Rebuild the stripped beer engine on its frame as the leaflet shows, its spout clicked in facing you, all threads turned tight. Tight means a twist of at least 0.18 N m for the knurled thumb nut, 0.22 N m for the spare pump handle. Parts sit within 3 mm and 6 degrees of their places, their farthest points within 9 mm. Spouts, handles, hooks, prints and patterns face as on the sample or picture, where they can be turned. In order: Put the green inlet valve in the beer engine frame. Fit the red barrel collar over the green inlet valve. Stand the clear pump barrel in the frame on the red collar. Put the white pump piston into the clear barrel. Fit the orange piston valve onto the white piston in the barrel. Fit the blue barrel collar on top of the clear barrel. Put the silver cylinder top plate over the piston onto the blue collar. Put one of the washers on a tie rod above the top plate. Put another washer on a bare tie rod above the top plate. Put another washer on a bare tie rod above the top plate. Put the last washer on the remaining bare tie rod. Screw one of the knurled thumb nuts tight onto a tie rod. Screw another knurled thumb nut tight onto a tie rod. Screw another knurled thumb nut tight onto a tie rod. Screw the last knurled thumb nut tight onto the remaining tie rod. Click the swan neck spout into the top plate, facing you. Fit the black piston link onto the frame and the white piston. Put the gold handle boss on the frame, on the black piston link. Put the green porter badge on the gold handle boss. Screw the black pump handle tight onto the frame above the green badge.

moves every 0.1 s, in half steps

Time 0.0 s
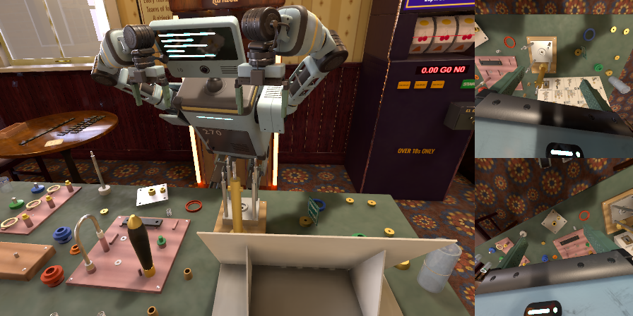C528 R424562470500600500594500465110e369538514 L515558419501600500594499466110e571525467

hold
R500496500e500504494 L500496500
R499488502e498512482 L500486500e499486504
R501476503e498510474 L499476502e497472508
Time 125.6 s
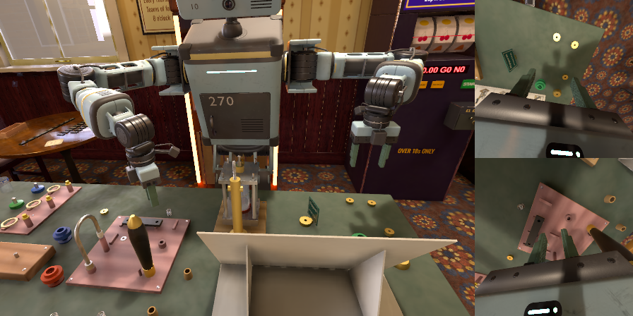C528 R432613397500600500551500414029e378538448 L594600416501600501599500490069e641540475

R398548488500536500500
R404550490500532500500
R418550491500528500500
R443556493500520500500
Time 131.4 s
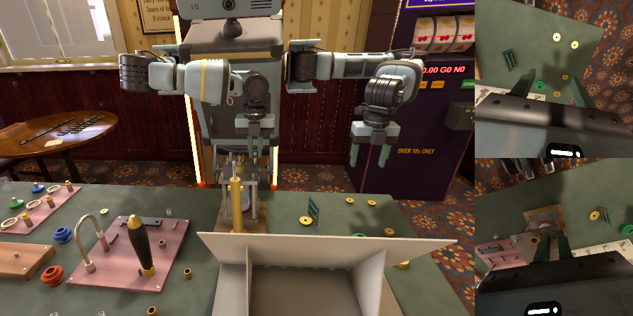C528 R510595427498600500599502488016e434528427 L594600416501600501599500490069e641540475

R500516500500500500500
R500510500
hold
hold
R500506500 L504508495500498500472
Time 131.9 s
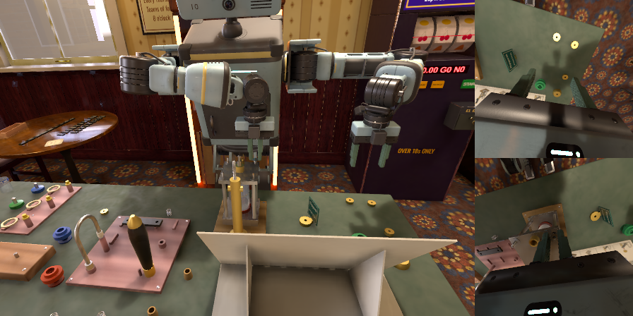C528 R510597427499600500599501488016e434530426 L594600416501600501599500490069e641540475

R500514500 L508518488500492500500
R500516500 L514534477500486500500
R500514500 L522550467500480500500
L530568455500472500500
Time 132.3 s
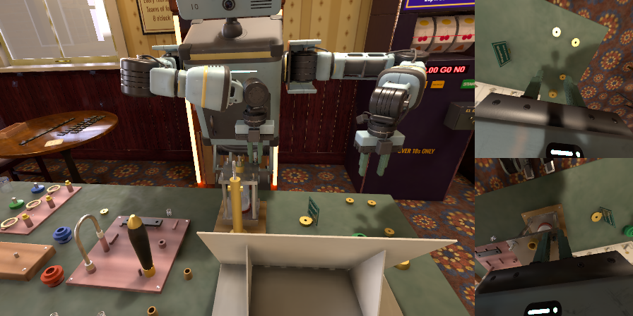C528 R510600427499600500599501488016e435531426 L597607411501600501600499500041e640541473

R500504500500500500510 L537580447500466500500
R500500500 L540584446500462500500e486504455
R500498500 L538584445498464499500
R500488500 L532570450498470499500
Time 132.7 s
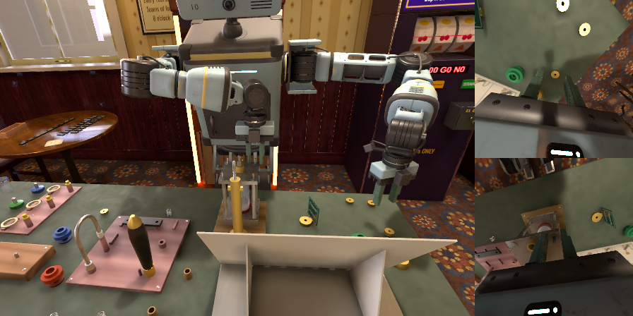C528 R510600427499600500599501488026e435531426 L604623401500600502597499523041e637542463

R498474499 L525558464498474499500
R492454497 L519538475498482499500
R480438495500502500500 L512522485500490500500
R457442490500506500500 L504510493
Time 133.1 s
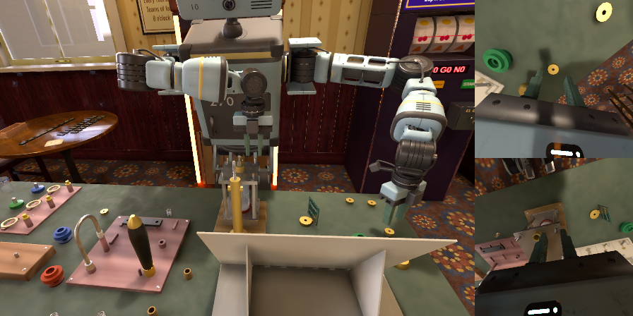C528 R509593426499600500599501487026e432527427 L609634394501600501592499539041e634545457

R434456484500508500500
R410474480500510500500e412480516
R391490478500512500500e397488524 L498498499
R380506480500514500500e388502531
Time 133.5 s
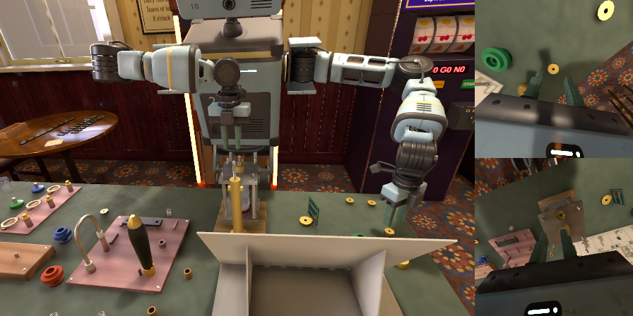C528 R489584422499600500598501479026e413522431 L610635393501600501592499540041e634545456

R378516486500516500500e390512538
R378518492500516500500e393514548
R379518497502516501500e394516557
R377518500501516503500e400516565
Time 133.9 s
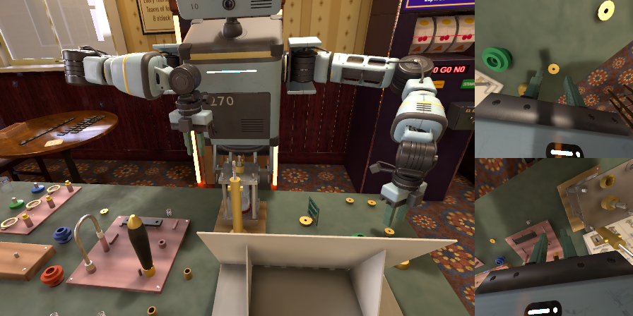C528 R462588420500600500595500468026e388525441 L610635393501600501592499540041e634545456

R378520505499514502500e405516573
R378518511500514500500e410518583
R378518517500516500500e415518594
R378516522499516502500
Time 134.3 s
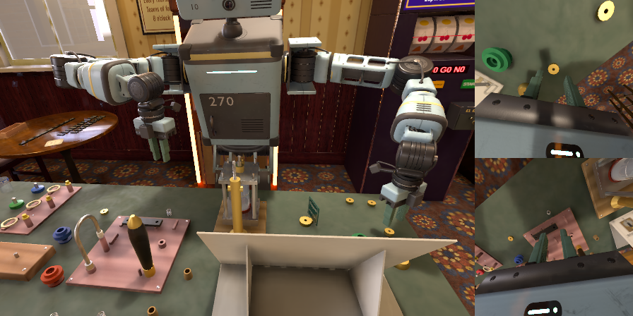C528 R439591422501600500591500459026e368529460 L610635393501600501592499540041e634545456

R380518524501516503500
R381520531502514501500
R382518536500514500500
R385518541499516502500
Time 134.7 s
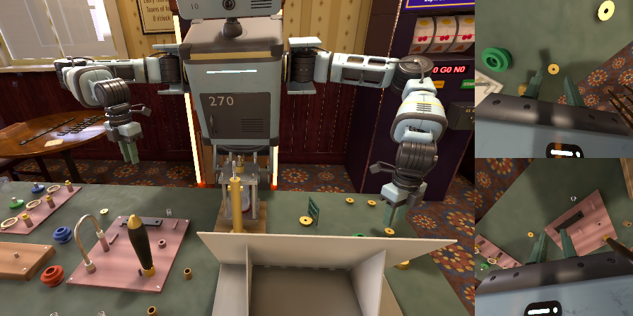C528 R413595428501600500586499449026e355535484 L610635393501600501592499540041e634545456

R390518543501514503500
R405514542502512501500
R424510535502510501500
R447508524501508503500
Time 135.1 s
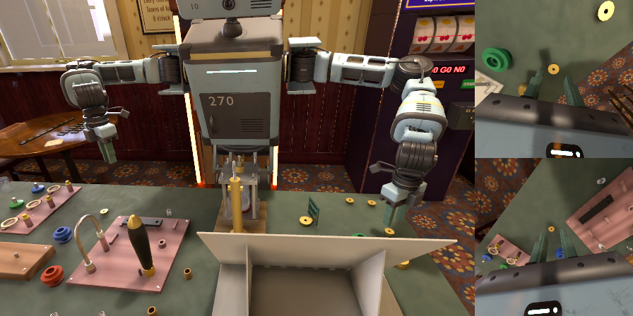C528 R389599438501600501580499439026e351539505 L610635393501600501592499540041e634545456

R470506515
R487502506500502500500
R496500501
R500500500
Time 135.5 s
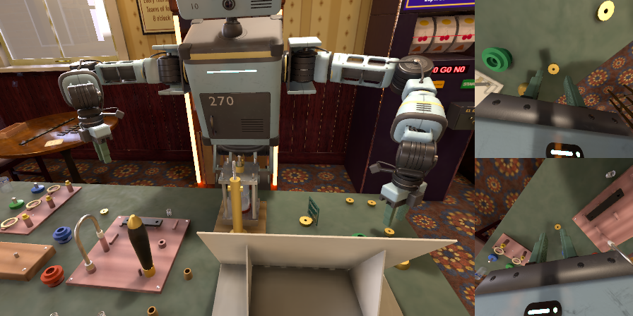C528 R385600440501600501578500438026e351540509 L610635393501600501592499540041e634545456

hold
L500502500
L500512500
L499524502
L497538501498498499500
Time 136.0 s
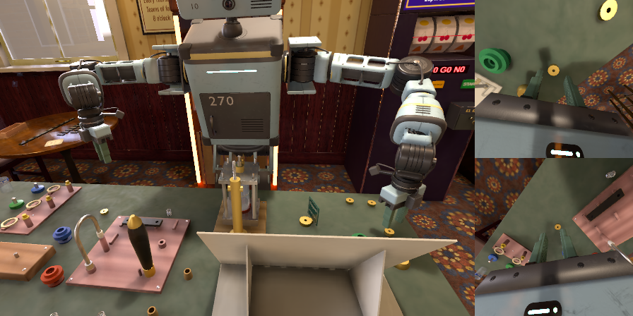C528 R385600440501600501578500438026e351540510 L610636393501600501592499540041e633546456

L498546499
L500540500
L500526500
L500512500
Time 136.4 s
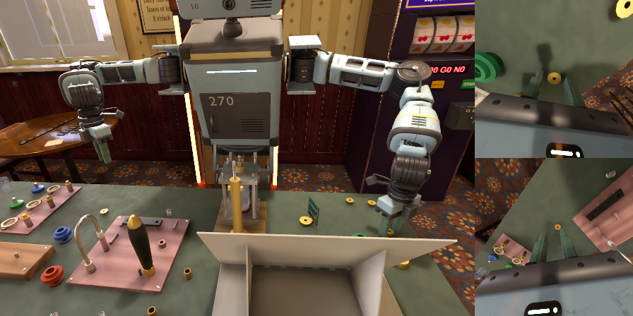C528 R385600440501600501578500438026e351540509 L609645393501600501591499541041e632548453

hold
hold
L500500500499500502460
L500500500499500502460
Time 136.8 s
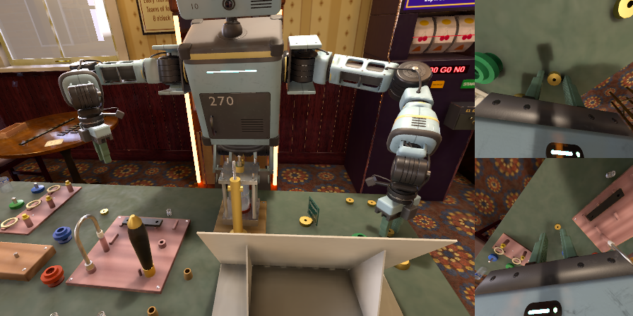C528 R385600440501600501578500438026e351540509 L609646393500600500591500541030e631549453

L502500501500500500462
hold
hold
hold
L498488499
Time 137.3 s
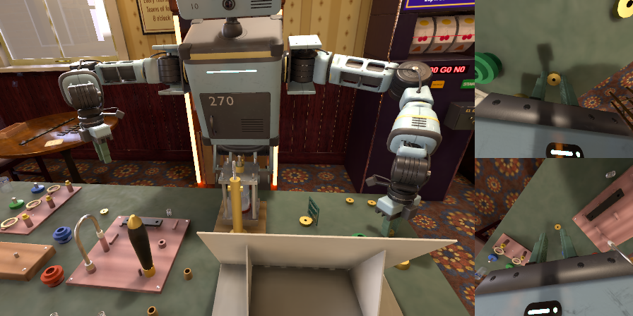C528 R385600440501600501578500438026e351540509 L609646393501600500591499541025e632549453

L494474500
L480454502500498500500
L463440504500494500500
L432436506500490500500
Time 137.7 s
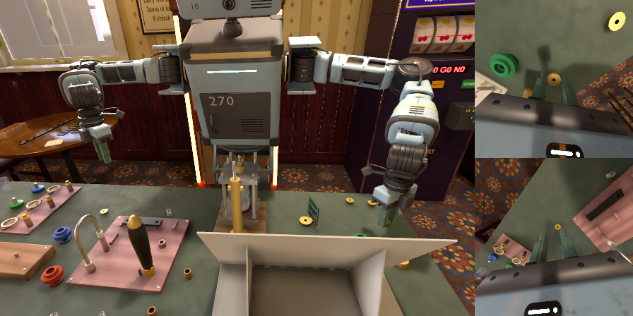C528 R385600440501600501578500438026e351540509 L603635394501600500590499543025e633546455

L409440511502486501500
L395442511502484501500e483484469
L390444511502484501500e478480461
L388444512500484500500e471484454
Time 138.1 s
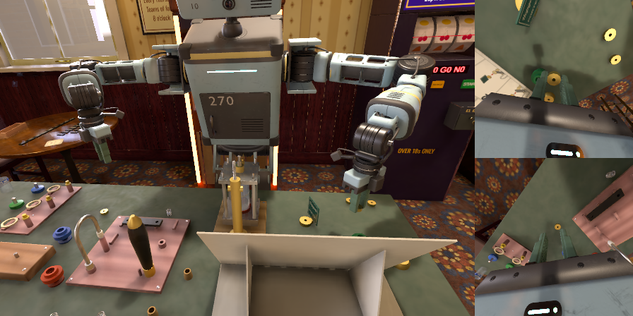C528 R385600440501600501578500438026e351540509 L580622396501600500584499554025e630543450

L388446512500484500500e466486450
L390446513502482501500e459484446
L390444513502482501500e450480441
L390444513500484500500e446478441
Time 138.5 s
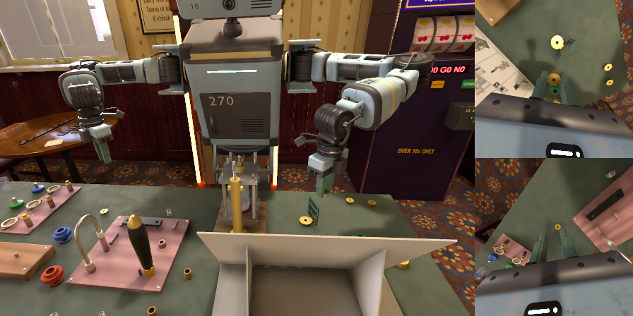C528 R385600440501600501578500438026e351540509 L556610399502600500577499564025e621539438

L390444513500484500500e436476440
L389442511499484502500e429472442
L390446511502484501500e422472444
L392446512502482501500e416472448
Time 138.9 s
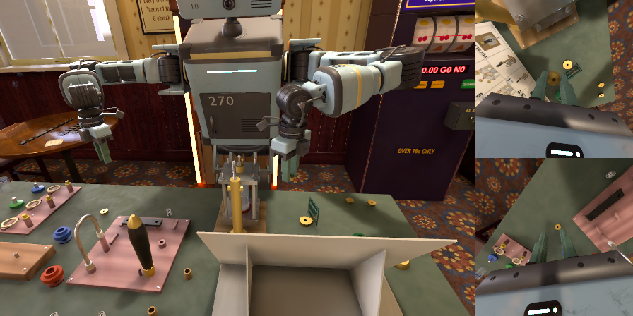C528 R385600440501600501578500438026e351540509 L534599401502600500569499572025e605533425

L394450512500484500500e416474454
L406464510500486500500e417478463
L421482509499488502500
L445494507499492502500
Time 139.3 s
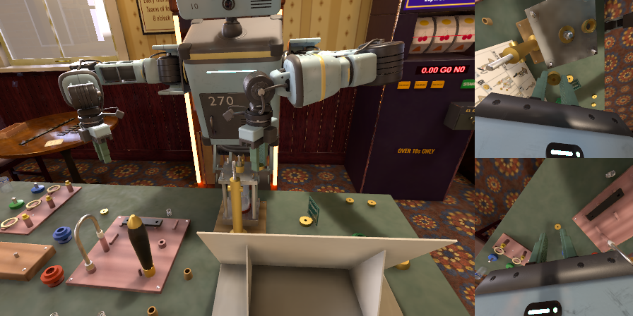C528 R385600440501600501578500438026e351540510 L512591403502600500560499580025e588528417

L467502504500496500500
L485502499
hold
L502500501
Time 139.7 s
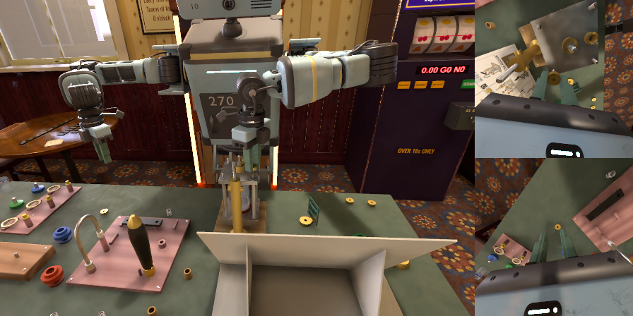C528 R385600440501600501578500438026e351540509 L509591403502600500559499580025e583529415

hold
L500500500
L500506500500498500500
L500514500
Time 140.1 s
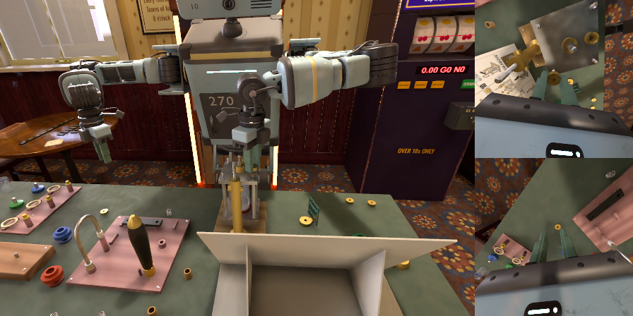C528 R385600440501600501578500438026e351540509 L509592403502600500559499581025e583529415

L500518500
L500516500499500502500
L500510500
L499504502
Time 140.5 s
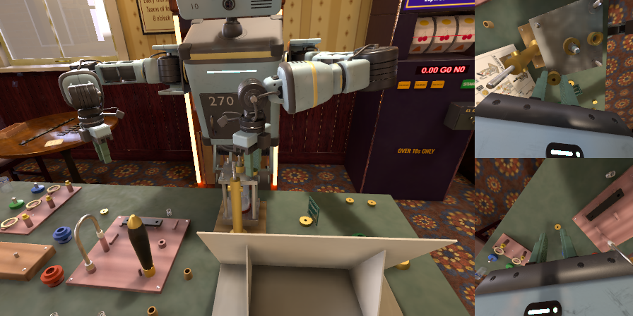C528 R385600440501600501578500438026e351540509 L509595403501600499559500581025e584531415

hold
hold
L499506502
L499512502
L499514502
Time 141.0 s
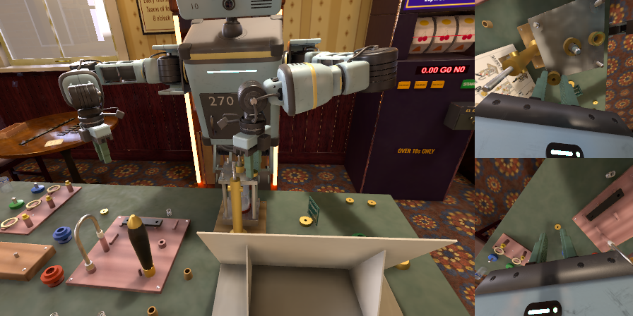C528 R385600440501600501578500438026e351540509 L509597403501600499559500581025e584531415

L497512501
L497508501
L499504502502508501500
L499502502502546501500
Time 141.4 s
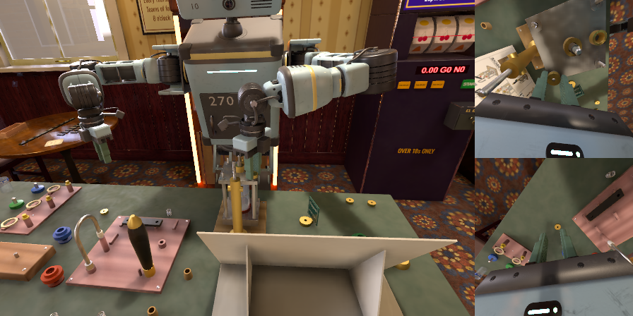C528 R385600440501600501578500438026e351540509 L509598403501600499561500580025e584532415

L499502502500586500500e498500499
L499502502500604500500
L497502501500608500500
L497502501500610500500e498504499
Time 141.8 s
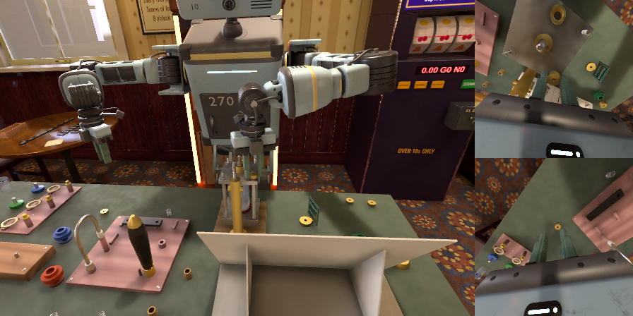C528 R385600440501600501578500438026e351540509 L509598403501600500599499510025e584533415

L497502501500610500500
L497502501500608500500
L497502501500608500500e498502499
L497502501500610500500
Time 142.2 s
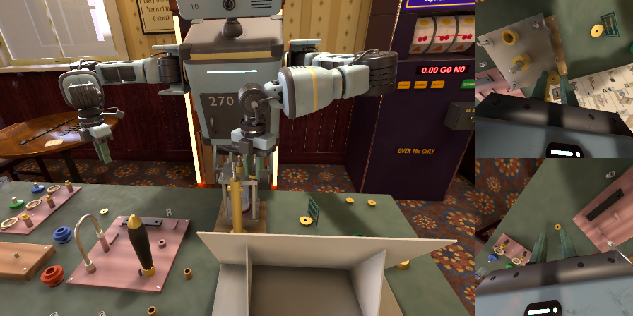C528 R385600440501600501578500438026e351540509 L509598403501600500582499442025e584534415

L497502503500610500500
L497502503500610500500e496502499
L497502503500610500500
L497502503500608500500
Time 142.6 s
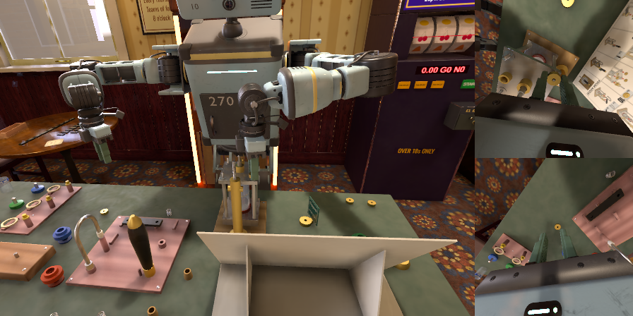C528 R385600440501600501578500438026e351540509 L509598403501600500513500401025e584534415

L497502503500608500500e498502499
L497502503500610500500
L497502503500610500500
L497502503499610502500e500502500
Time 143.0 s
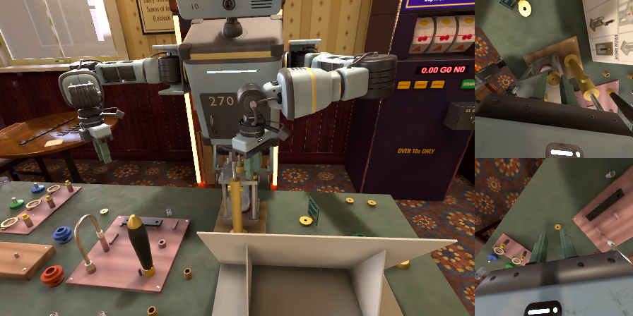C528 R385600440501600501578500438026e351540509 L509598403502600500428502430025e583535415

L497500503499610502500
L497500503500608500500
L497500503500608500500
L497500503500610500500e500500500
